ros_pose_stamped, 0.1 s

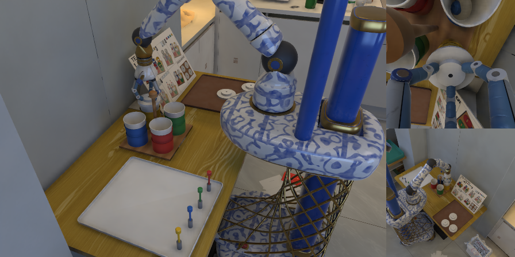R 561 -2 886, 1 0 -100, 96 -28 1, 44, tips 0 -30 146, 26 14 146, -26 16 146. Base. Camera -36 970 1558, 30 -74 -60, -93 -37 -1
pose: {position: {x: 0.5607, y: -0.0020, z: 0.8864}, orientation: {x: 0.802, y: 0.598, z: 0.001, w: 0.003}}
gripper: {position: 0.0441}
thumb: {thumb_x: 0.0000, thumb_y: -0.0304, thumb_z: 0.1458}
index: {index_x: 0.0259, index_y: 0.0145, index_z: 0.1455}
middle: {middle_x: -0.0257, middle_y: 0.0156, middle_z: 0.1457}
base: {forward: 0.0000, left: 0.0000, turn_left: 0.000}

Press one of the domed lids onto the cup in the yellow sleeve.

pose: {position: {x: 0.5612, y: -0.0021, z: 0.8738}, orientation: {x: 0.802, y: 0.598, z: 0.002, w: 0.003}}
gripper: {position: 0.0295}
thumb: {thumb_x: 0.0000, thumb_y: -0.0134, thumb_z: 0.1401}
index: {index_x: 0.0062, index_y: 0.0031, index_z: 0.1369}
middle: {middle_x: -0.0041, middle_y: 0.0022, middle_z: 0.1359}
